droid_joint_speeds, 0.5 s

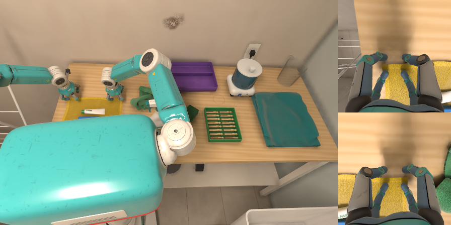R joints 95 18 -116 73 -88 48 41, 532 -61 30, 25 -4 -97, -78 -60 -18, 46, tips 0 -30 123, 30 0 123, 0 30 123, -30 0 123. L joints 89 35 -114 76 -89 42 9, 564 172 27, 24 -4 -97, 57 -80 18, 45, tips 0 29 123, 29 0 123, 0 -29 123, -29 0 123. Torso joints 556. Base. Camera -244 -152 992, 54 -15 -83, -18 -98 7

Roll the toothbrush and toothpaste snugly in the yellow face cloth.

[-0.06, -0.05, -0.01, -0.08, -0.02, -0.02, -0.01, 0.64, 0.000, 0.000, 0.000, 0.000, 0.000, 0.000, 0.000, 0.000, 0.000, 0.000, 0.000, 0.000, -0.06, -0.04, 0.00, -0.07, -0.01, -0.02, -0.02, 0.63, 0.000, 0.000, 0.000, 0.000, 0.000, 0.000, 0.000, 0.000, 0.000, 0.000, 0.000, 0.000, 0.000, 0.000, 0.000, 0.000]
